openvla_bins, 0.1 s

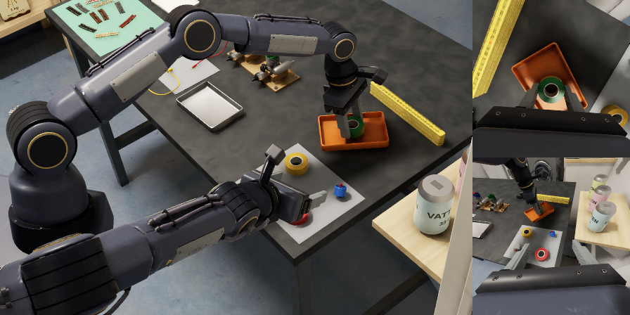R 113 53 1202, 54 -12 83, 80 36 -47, 85. L 262 -75 1501, 25 74 63, -56 64 -53, 51. Camera 1088, -10 -68 -72

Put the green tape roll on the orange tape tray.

128 128 128 128 128 128 196 128 130 129 128 128 128 94
